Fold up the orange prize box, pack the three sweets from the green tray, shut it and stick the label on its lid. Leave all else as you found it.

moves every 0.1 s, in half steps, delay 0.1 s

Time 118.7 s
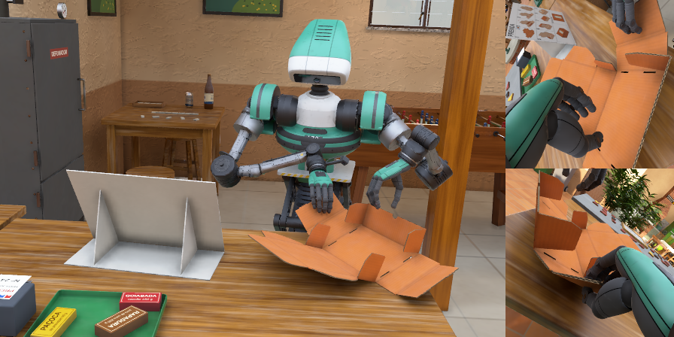C515 R567647678508594468505467406001t517546619i520560623m504564623r488566621l473567609e481633733 L603624631504599486599495490031t514476624i521430626m504430625r487429621l472427609e657616695

R495498495500476492500t500502500i500496499m500499500r500499500 L498494530508484506500t500506500i500494500m500494500r500494500l500494500
R495496495500476492500t503525489i500485495m500491497r500496499l500496500 L498498530507484504500t500501500i500499500m500499500r500499500l500499500
R495498495499476490500t499496502i500502501m500500501r500499500l500499500 L498496532509486504500t500506500i500494500m500494500r500494500l500494500
R497498495499476490500t499488504m500498502r500496500l500495500 L498496532509486504500t500501500i500499500m500499500r500499500l500499500
R497498497500484494500t500499500i500499499m500501500r500495500l500499500 L498496530507484504500t500506500i500494500m500494500r500495500l500495500
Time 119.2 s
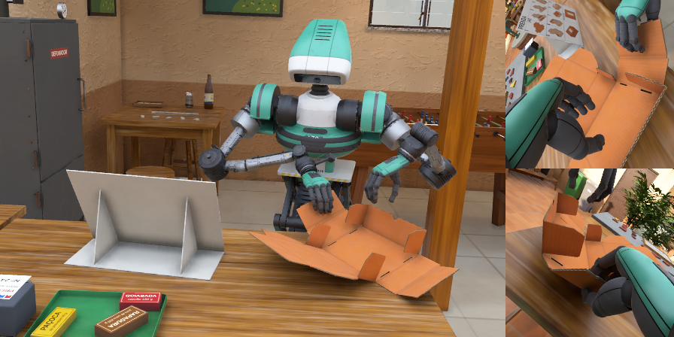C515 R566647677523593471523466409005t516541622i521560624m504562625r488564621l473562609e469628738 L603622639501600495600500504043t515482624i521424626m504424625r487423622l472421609e662617700

R498498499499494498500t502522491i500487496m500493497r500493500l500498500 L499496527507484504500t500508500i500492500m500492500r500492500l501495500
R500500500t500498501i500501501m500499500r500498500l500499500 L501498520507490504500
Ri500506502m500498501r500497500l500495500 Ll500496500
R494500500500498500500t500501500i500499500m500501501r500499500l500499500 Lr500499500l499497500
R485500498500492500500t502522491i499487496m500495498r500497499l500499500 L498500501
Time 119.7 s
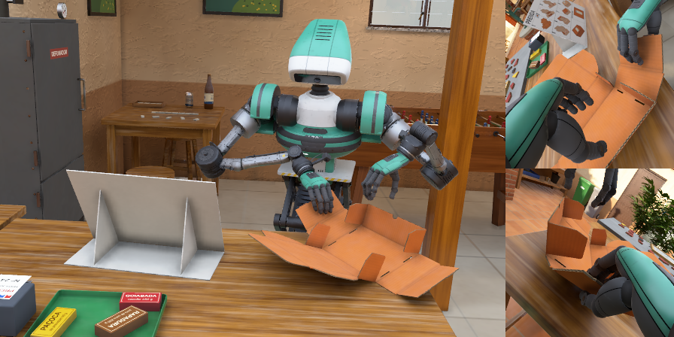C515 R566647677527592472528465411010t515536624i521562625m504560625r488558621l473558609e466626740 L603622645498600500599502513059t515490624i521416626m504416625r487415622l473414609e665618704

R472500495501486502500t505536481i499479492m500491496r501495498e463468510
R461502492499480504500i499481492m500491496e452454515
R451502488499474504500m500491496l500499500
R446504485499470504500t504528484i499480491m501491496
R443506480498468507500l500498500
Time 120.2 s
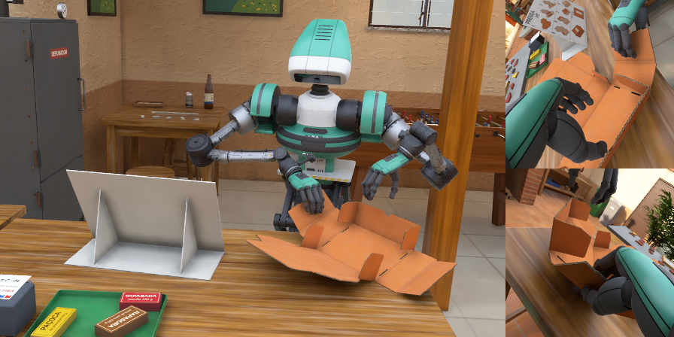C515 R557647675529593476544465417000t516545621i521558625m504558624r488557621l473558609e456617743 L602622645498600500599502513060t515490624i521416626m504415625r487415622l472413609e665618704

R442506478496466507500
R442506476494466508500
R443506474494466508500
R447508471494468508500
R452508467492470508500
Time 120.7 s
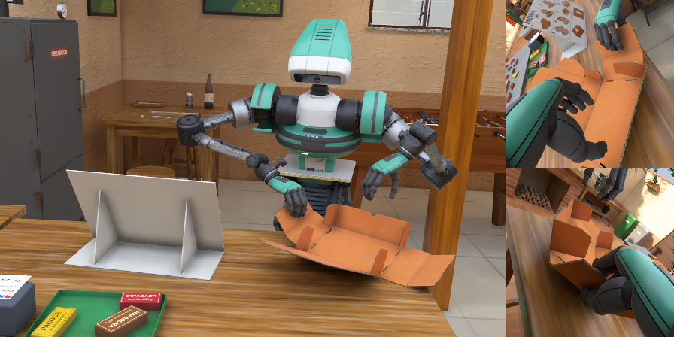C515 R541649669529594480570465438000t518545622i524558625m505557624r488556621l473556609e446599746 L602622645498600500599502513060t515490624i521416626m504415625r487415622l472413609e665618704

R454508467490470509500e501502496
R456510466489468507500e508530498
R456512466489466507500e513538494
R460508465487468506500e515530488
R466510468488470503500
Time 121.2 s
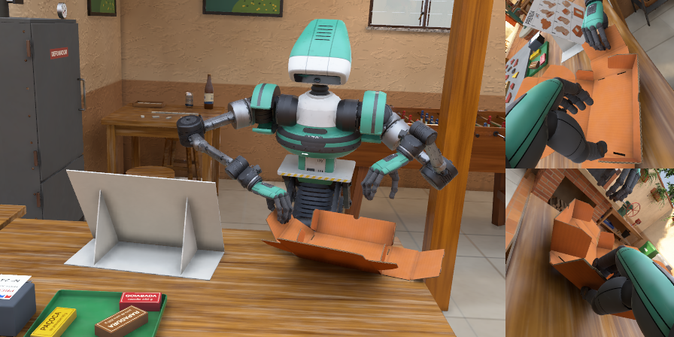C515 R528651659529593479587465464000t518545622i524558625m505557624r488556621l473556609e447599745 L602622645498600500599502513060t515490624i521416626m504415625r487415622l472413609e665618704

R473508470488474503500
R479508475490480503500
R485506481493486504500
R491504488497492503500
R495502495498496501500
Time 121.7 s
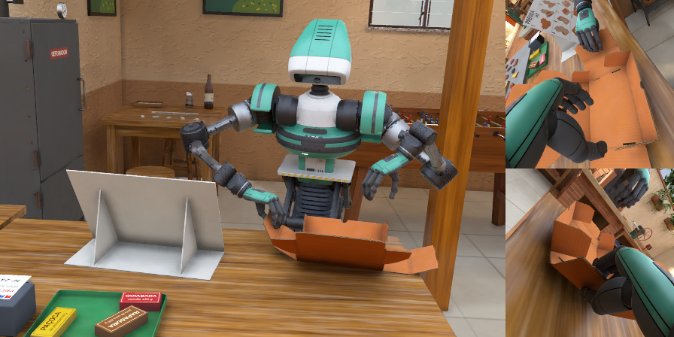C515 R523653652531592476592465485000t518545622i524558625m505557624r488556621l473556609e451604740 L602622645498600500599502513060t515490624i521416626m504415625r487415622l472413609e665618704

hold
R500500500t501528483i496479490
hold
Rt501523487i497483492m499493497r500498499 L491508498t500503500i500497500m500497500r500497500l501498500
Rt501519491i500484494m500494498 L471528493500502500500
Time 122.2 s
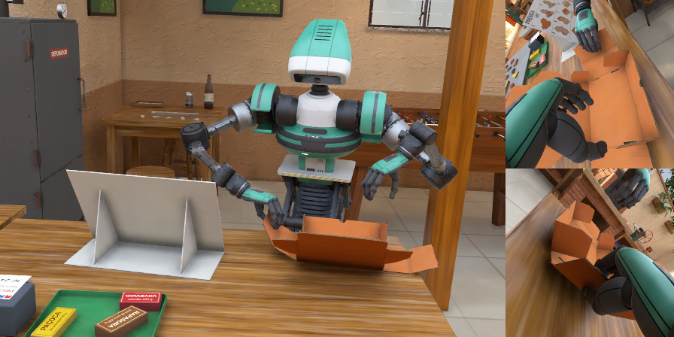C515 R522653652532592476592465486000t516545621i520558624m505557624r488556621l473556609e452605739 L602622645498600500599502513060t515490624i521416626m504415625r487415622l472413609e665618704

Rt501517492i500486494m500495498 L455544487500504500500t500505500i500496500m500496500r500496500l500496499
Rt501515494i500487495r500499500 L451550486t500504500i500496499m500497500r500496500l500497499
Rt500514494m500496498 L451550488498504501500t500504500m500496500r500496500l500496499
Rt500513494i500489495 L456550489t500505500i500496500m500496500r500495500l500496499
Rt500513494 L460554490500502500500
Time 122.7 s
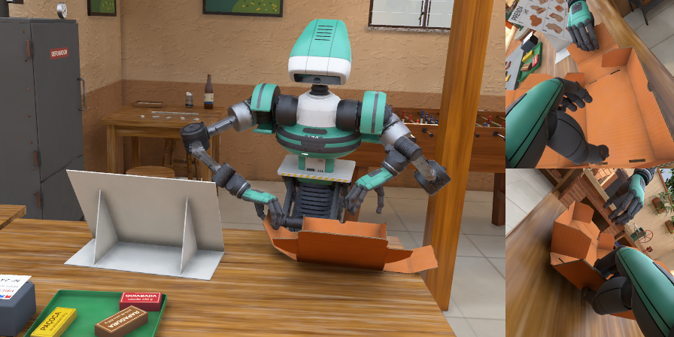C515 R522653652532592476592465486000t516544622i521558625m504557624r488556621l473556609e452605739 L590635641498600500599502510072t515496624i521410625m504410625r487409622l473408608e659623702

Rt500512495i499489496m500497499 L469558492500502500500t500505500i500495500m500495500r500495500l500496498
L478564494t500503500i500497500m500497500r500497500
L487572497499502502500t500505500i500494500m500494500r500495500l500495498
Rm500496499 L494578500t500504500i500496500
L500584500l500498499
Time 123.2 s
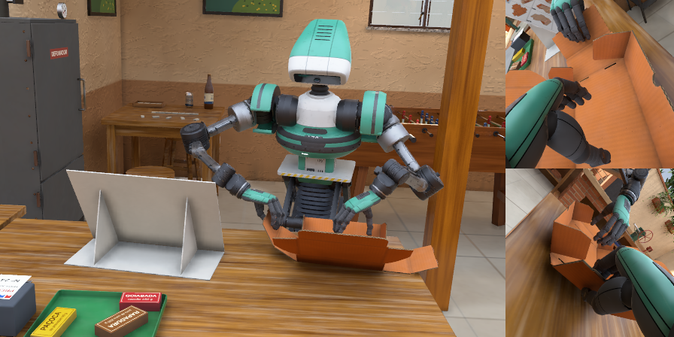C515 R522653652531592476592465486000t516544622i520558625m504557625r488556621l473556609e452605739 L584653640498600500600502508086t515503624i521402625m504403625r487402622l472402605e654628703

L500578500
L498560501
R504500499502500508500 L500538500
R510504497506502521500
R515506496508502531500 L504524501t500497501m500499501
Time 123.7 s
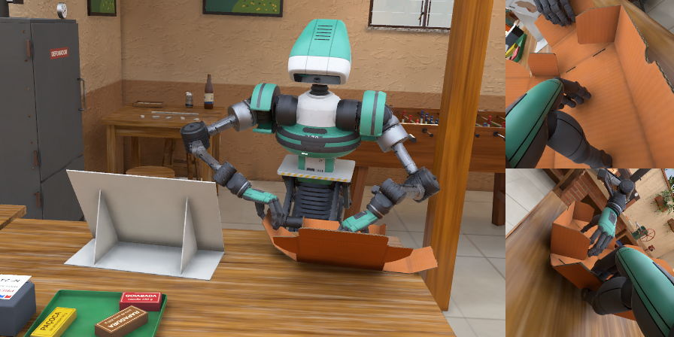C515 R522653652528593477594469485000t515543623i520557625m504557625r488556621l473556609e452604739 L583666639498600499600502509091t515507624i521401625m504402625r487401622l472401605e653632707

R517508495507502535500 L504524501m501499501
R519510495507502535500e514460461 Lt500496501
R521512494507502535500e522462457 Lt500495501m501498501
R521514494507500535500t501515494i500492497l500499500e527468455
R523516494507500535500i500493497m500498499e534472456 Lt500494501
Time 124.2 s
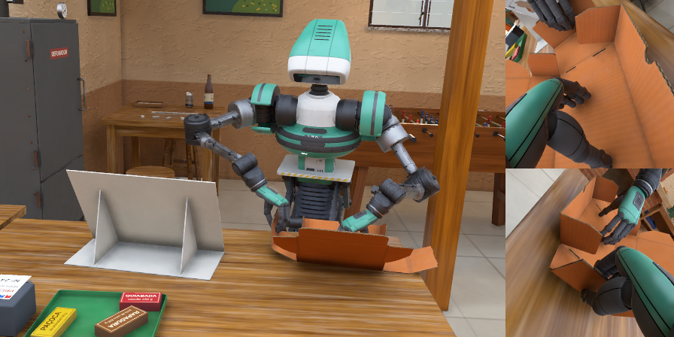C515 R524655652496598483598501482000t515542623i520555624m504556624r488556621l473556609e455595730 L583666639498600498600502509091t515508624i521401625m504402624r487401622l472401605e653632707

R519516495505500528500e531480463 Lm501498502
R515508496504500514500i500495498m500499499l500498499 Lt500494502m501498502
R515494496501500504500 Lt500493502m501498502
R527472493r499500500
R541456489t503517493 Lm501497501
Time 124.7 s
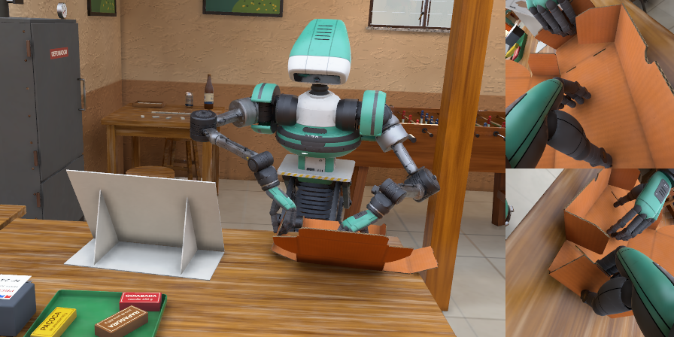C515 R527655651480597486597518482000t515541623i521554624m504555624r488556621l472557610e461590723 L584666639498600498600502509090t515507624i521401625m504402625r487401622l472401605e653632708

R548452487500500500500i500496499 Lt500493501
R553462488
R558470486501500502500m500500501r501499500 Lt500493501
R562480485501500504500e543482466
R566492484502500508500t503518493m500499500e554480461 Lt500493501
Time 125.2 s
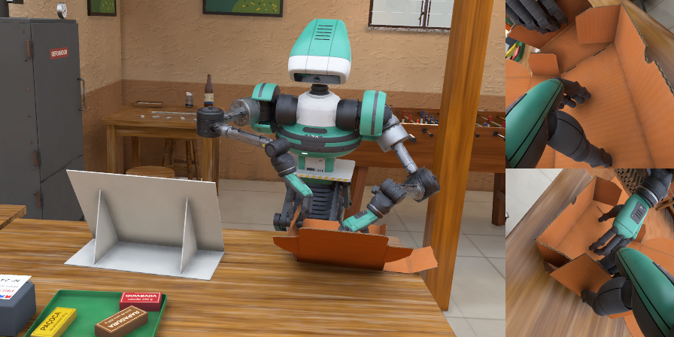C515 R540643649478597486597519483000t515541623i521554624m504556625r487557621l472558610e467585717 L584666639498600498600502509090t515506624i521401625m504401625r487401622l472401605e653632708

R541498489501502504500t502510497i500497499r500499500l501498499e532492479 Lt500492501
R485502498497502490500t500501500i500499500m500500499r499500500l500499500e476510517 Lm500498501
R453504504495500483500t500499500i500499500l500501500e446518537
R466504503497500488500i500499500l499500500
Lm500499501
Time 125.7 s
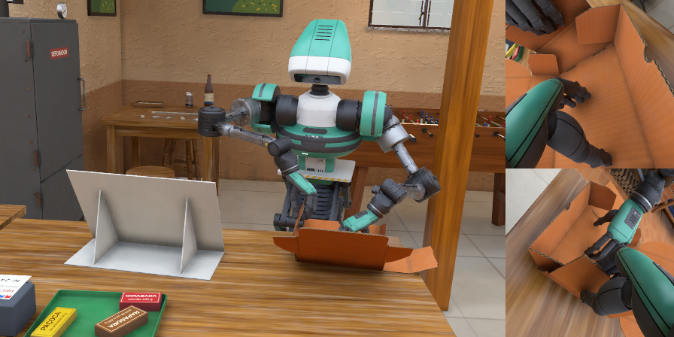C515 R540643649482597485597515483001t515539624i521555625m504556624r487557622l473558610e468584716 L584666639498600498600502509090t515506624i521401625m504400625r487401622l472401605e653632707

R503502495i500500499
Rt500502499m500499500
Rt500503499 Lm500499501
R497502497t500501499i500502500m500502500r500503500l500503500 Lt500492502
R483506498500500494500t500500499i500502500l500504500
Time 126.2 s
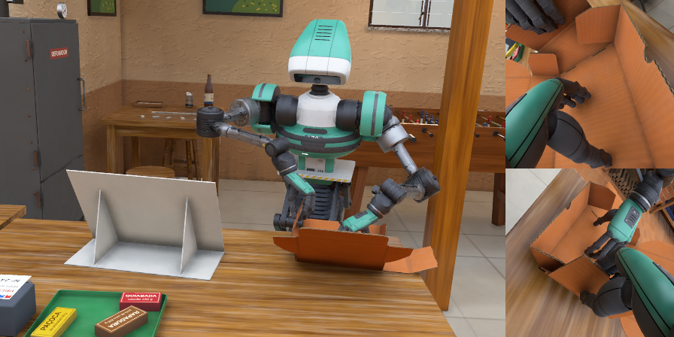C515 R540643649483597485597515482002t515539624i521555624m504556624r487557622l472558610e466585717 L584666639498600498600502509090t515506624i521401625m504401625r487401622l472401605e653632707

R466512503498500486500l500503500 Lt500491502
R462508504498500484500t500494500i500505501m500505501r500505500l500507500
R469498502498500486500t500493501i500504501m500504501r501503500l500504500
R483484498499500490500t500490501i500508501m500507501r501506500l500507500 Lt500491501m500499501
R491470496500500492500t500495501i500503501m500503501r500502500l500501500
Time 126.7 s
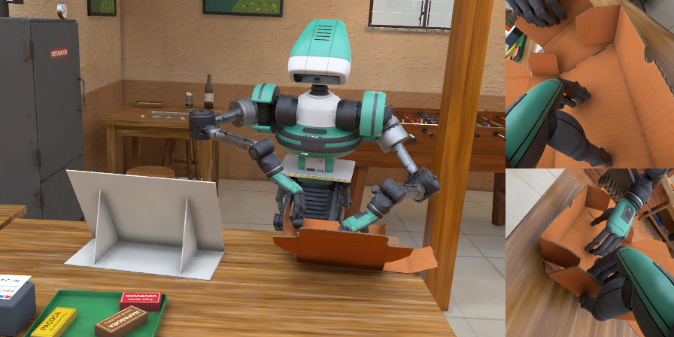C515 R533643651494598483598503482013t515533623i521560625m504561625r487563622l472566610e459589723 L584666639498600498600502509090t515506625i521401625m504401625r487401622l472401605e653632707

R495444495500500492500t500493500i500507500m500507500r500507500l500506500
R497424497500502492500t500495500i500505500m500505500r500505500e490472509 Lm500500501
R510444499502514493500e495470503
R523478500505526495500
R529500500507532496500i500501500
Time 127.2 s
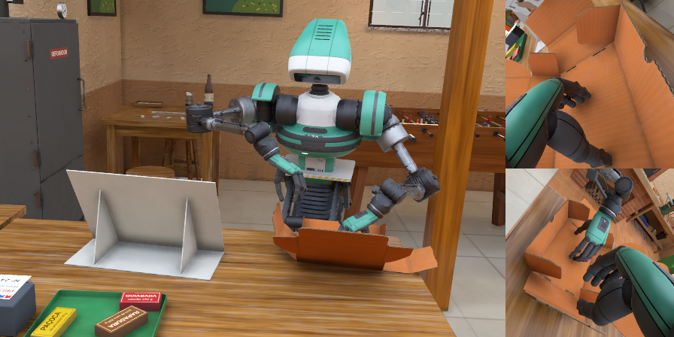C515 R534629651500599484597496475029t515525624i521568625m504569625r488570622l472572610e457584726 L584666639498600498600502509090t515506624i521401625m504401625r487401622l472401605e653632708

R531500498508534498500 Lt500490502
R531502498510536497500
R529500500509536495500
R530502502507534496500e508480492
R529502500505534497500e511478489
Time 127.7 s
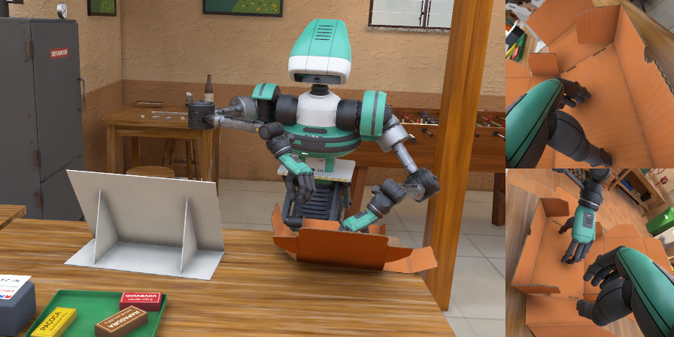C515 R542629652499600491583496445030t514524624i521569625m504569625r488570622l472572610e458581724 L584666639498600498600502509090t515506624i521401625m504401625r487401622l472401605e653632707

R530504502505536497500 Lm501501500
R531506506505536495500
R529508509503536495500 Lm501501501
R530512511501536496500
R529514515499536496500 Lt500489501
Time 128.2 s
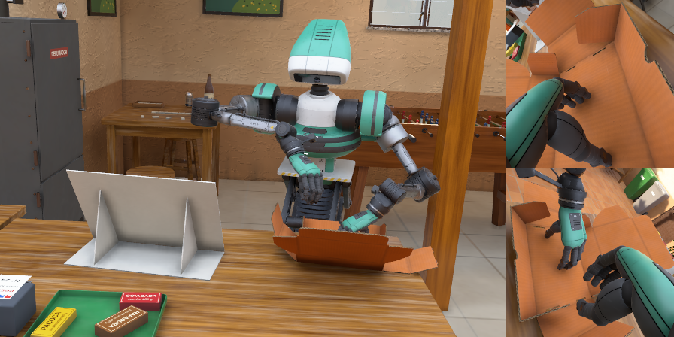C515 R550630655500600495561496421030t515524624i521569625m504569625r488570622l472572610e462577721 L584666639499600498600501509090t515506624i521401625m504401625r487401622l472401605e653632707

R530518519497534497500e517502485
R529524521493534496500e517506485 Lm500501501
R528528526489534497500
R527530530487534497500 Lm500502501
R527530530486534495500
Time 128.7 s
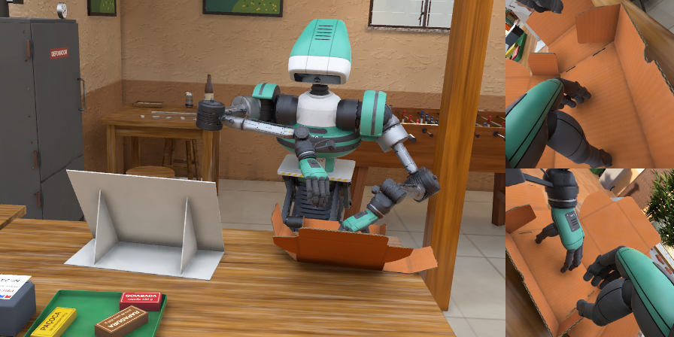C515 R557636661500599488532488406030t515524624i521569625m504569625r488570622l472572610e467579716 L584666639498600498600502509090t515506624i521401625m504400625r487401622l472401605e653632707

R528530528486532495500
R528530528487532497500 Lt500488502
R527532530487534497500e558530470
R527532530487534497500e563528471
R529532530487532497500 Lm500502502
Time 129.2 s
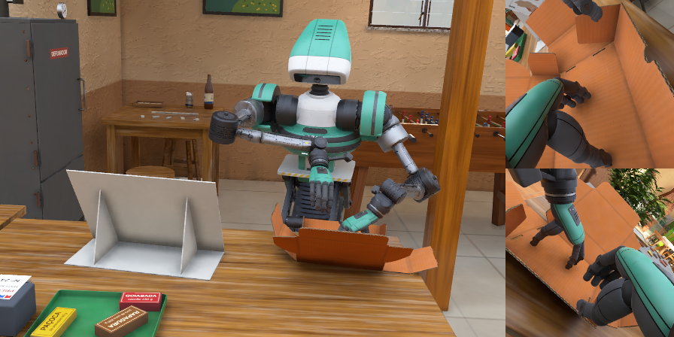C515 R564643670498597474501474403030t515524624i521569625m504569625r488570622l472572610e479588709 L584666639498600498600502509090t515506624i521401625m504401625r487401622l472401605e653632707

R526530526489530497500
R517520516493520498500 Lm500503502
hold
R499502498 Lt500488502
hold
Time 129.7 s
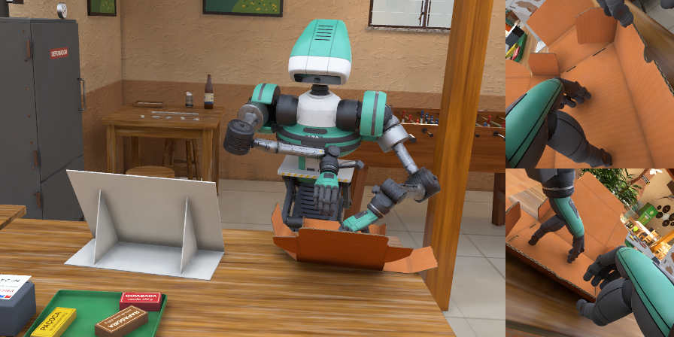C515 R569648675494594468483467407030t515524624i521569625m504569625r488570622l472572610e492596706 L584666639498600498600502509090t515506624i521401625m504400626r487401622l472401605e653632707

hold
R501502496500500500500e496528509
Re491560519 Lm500503501
R499502496e491574527
Re494576533 Lt500487502
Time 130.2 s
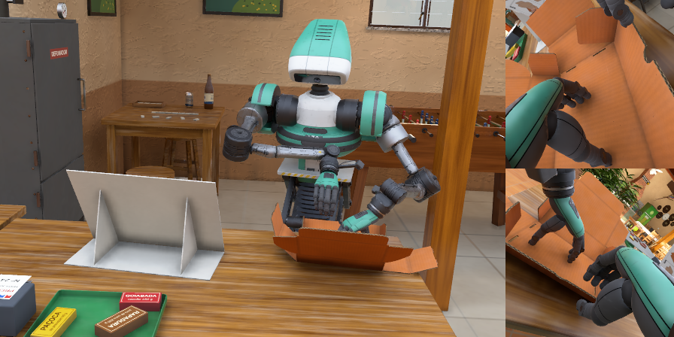C515 R569648675494595468483467407030t515524624i521569625m504569625r488570622l472572610e491602708 L584666639498600498600502509090t515506624i521401625m504401626r487401622l472401605e653632707

Re499572535
Re502570539
Re507568542 Lm501503500
R499502496e510566545
Re514560544
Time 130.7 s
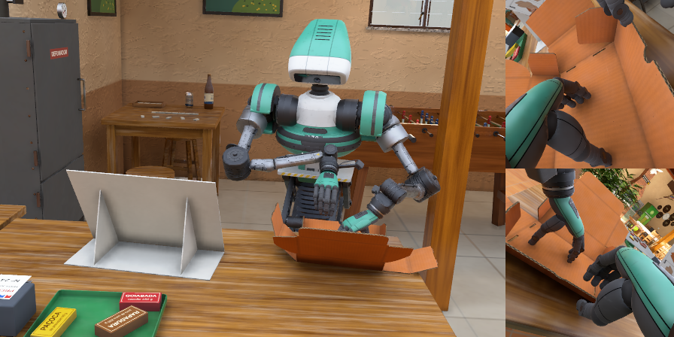C515 R569648675494595468483468407030t515524624i521569625m504569625r488570622l472572610e491621718 L584666639498600498600502509090t515506624i521401625m504401625r487401622l472401605e653632707

Lm501504501
Re505512511
hold
Lt499487502
R499502496
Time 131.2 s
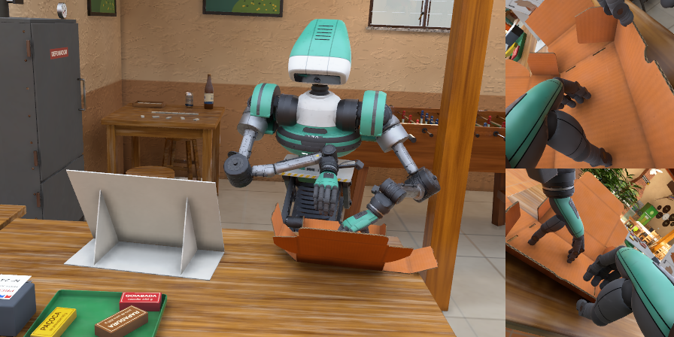C515 R569648675495595468484467407030t515524624i521569625m504569625r488570622l472572610e492630724 L584666639499600498600501509090t515506624i521401625m504401625r487401622l472401605e653632707

R498504494t500502500i500497500m500498500r500497500l500497500
R494512487t501503500i500499500m500499500 Lm500505502
R490526478500498500500t501508498i500496499m500498499r500496500l500495500 Lt499488502
R491546465t500503500i500497500m500496500r500497500
R492554461t500502500i500498500m500499500
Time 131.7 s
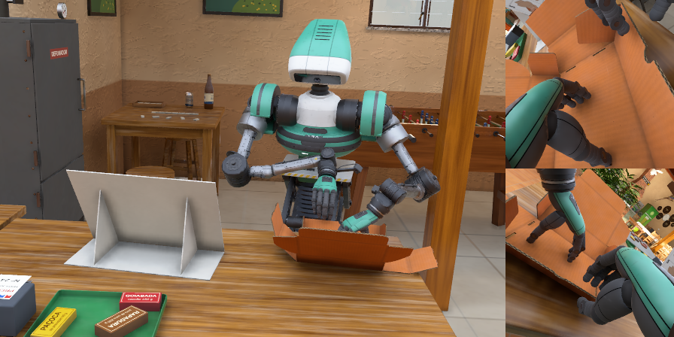C515 R567652672495594468484467407023t515529623i521566625m504567625r488566622l472568610e491630725 L584666639498600498600502509090t515506625i521401625m504401625r487401622l472401605e653632707

R495536472t501507498i499496499m500498499
R499514490t500498501i500501500m500501500
Rt500503500i500497500m500498500
Rt499496502i500501501m500499501r500498500l500497500 Lt499488501
Ri500501500m500501500
